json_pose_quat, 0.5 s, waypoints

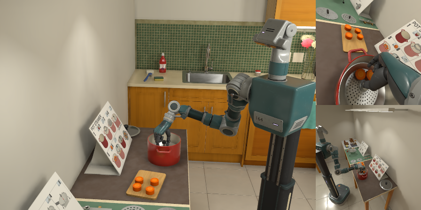R 196 -540 104, -1 10 -99, 100 -2 -1, 29, tips 15 16 125, 15 77 125, 6 44 74, -10 41 64, -22 40 58. Base. Camera 1199 650 912, -59 -73 -34, -78 62 2
{"arm": {"position": [0.196, -0.540, 0.104], "rotation": [0.039, -0.712, -0.701, -0.031], "gripper": 0.029, "thumb": [0.015, 0.016, 0.125], "index": [0.015, 0.077, 0.125], "middle": [0.006, 0.044, 0.074], "ring": [-0.010, 0.041, 0.064], "little": [-0.022, 0.040, 0.058]}, "base": [0.000, 0.000, 0.000]}

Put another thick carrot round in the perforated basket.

{"arm": {"position": [0.208, -0.525, 0.154], "rotation": [0.040, -0.712, -0.700, -0.032], "thumb": [0.015, 0.017, 0.125], "middle": [0.007, 0.044, 0.073], "little": [-0.021, 0.039, 0.060]}}
